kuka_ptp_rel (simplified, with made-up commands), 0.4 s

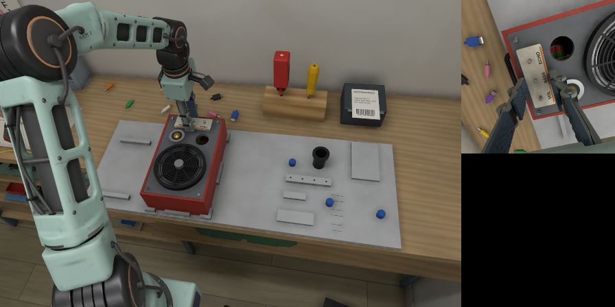R joints -23 37 -28 96 22 52 77, 548 23 129, 0 0 -100, -100 2 0, 37. Torso joints 397. Base. Camera -47 -259 862, 55 17 -82, 17 -98 -9

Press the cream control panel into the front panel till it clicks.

PTP_REL {A1 0.17, A2 0.52, A3 0.23, A4 0.07, A5 0.26, A6 -0.53, A7 -0.16}
GRIP(27.6)
